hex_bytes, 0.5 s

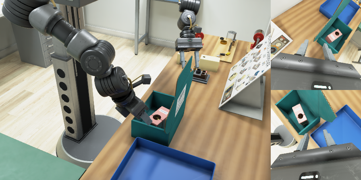R 36 561 651, 45 85 28, 60 -6 -80, 50. L 251 543 978, 6 71 -70, -100 0 -9, 50. Base. Camera 752, 1 57 82, 100 -2 0

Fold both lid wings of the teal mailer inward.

8F7A7A7FA857A5E8B68C48008008008008008008B6800800800
